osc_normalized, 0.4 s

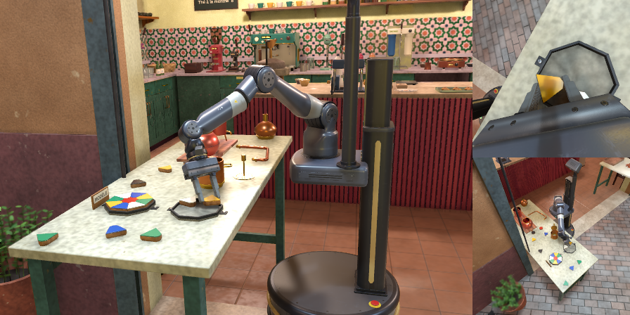R 361 574 840, -37 34 -87, 70 71 -1, 47. Base. Camera -99 1847 1337, 27 -93 -26, -96 -27 -3

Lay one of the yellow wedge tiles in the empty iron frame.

[-0.002, -0.001, -0.048, 0.000, 0.000, 0.000, 0.21, 0.000, 0.000, 0.000]
